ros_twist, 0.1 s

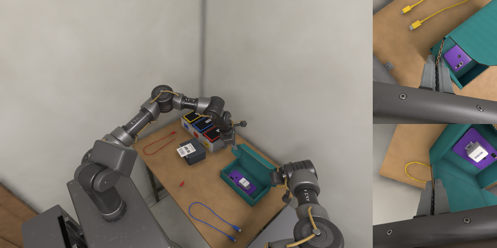R 683 -152 157, 26 32 -91, -78 63 0, 2. L 673 100 157, 29 -31 -91, -72 -69 0, 2. Base. Camera 83 -337 1018, 40 59 -70, 81 -58 -3

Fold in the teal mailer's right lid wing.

right_twist: {linear: {x: -0.028, y: 0.031, z: 0.001}, angular: {x: 0.01, y: 0.00, z: -1.18}}
right_gripper: {position: 0.004}
left_twist: {linear: {x: -0.023, y: -0.037, z: -0.004}, angular: {x: 0.00, y: -0.03, z: 1.14}}
left_gripper: {position: 0.003}
cmd_vel: {linear: {x: 0.000, y: 0.000}, angular: {z: 0.00}}
